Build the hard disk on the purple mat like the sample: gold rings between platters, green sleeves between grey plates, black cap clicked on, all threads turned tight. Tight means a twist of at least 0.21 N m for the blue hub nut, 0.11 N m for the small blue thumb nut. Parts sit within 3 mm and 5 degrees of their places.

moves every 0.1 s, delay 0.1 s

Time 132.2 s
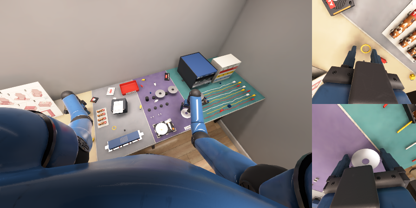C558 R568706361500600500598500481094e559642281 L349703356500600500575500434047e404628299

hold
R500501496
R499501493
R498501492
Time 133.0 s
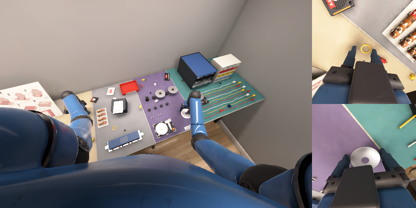C558 R567706358500600500598500481094e559644278 L349703356500600500575500434047e404628299

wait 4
R500501502500498500500
R500501503500495500500
R499501503500492500500
R499501501500491500500
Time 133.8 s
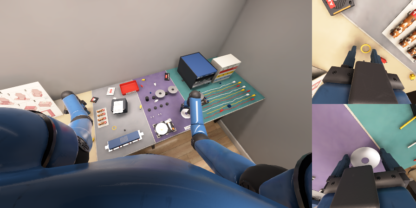C558 R567706358500600500599500485094e559644279 L350702356500600500575500434047e404628299

R499501497500494500500
R498501494
R499501494
hold
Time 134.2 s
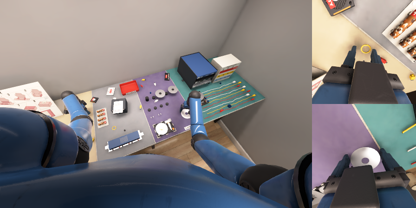C558 R567706357500600500600500493094e558644278 L349703355500600500575500434047e404628298

hold
hold
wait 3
R500501500500500500490
hold
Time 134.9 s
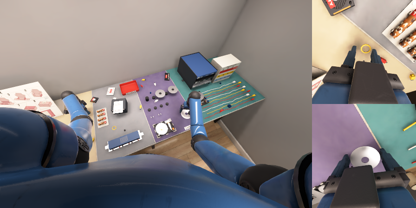C558 R566706357500600500600500493094e558644277 L350703356500600500575500434047e404628299

hold
hold
R500496500 L502502500
R500486499 L505506499499499500500
